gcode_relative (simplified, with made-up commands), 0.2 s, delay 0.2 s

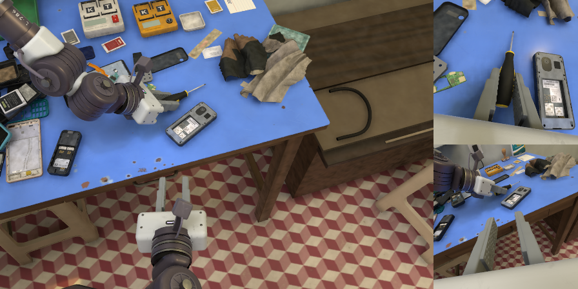R 442 225 96, 24 92 -31, 97 -26 0, 30. L 495 463 6, 70 25 -67, 34 -94 0, 21. Camera 413 -76 752, 17 46 -87, 95 -30 2

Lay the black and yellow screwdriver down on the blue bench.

T1 G91 G1 X0.0 Y0.0 Z0.0 A0.0 B0.0 C0.0 S29.4
T2 G91 G1 X-0.1 Y-0.3 Z0.7 A0.3 B0.5 C0.1 S36.4
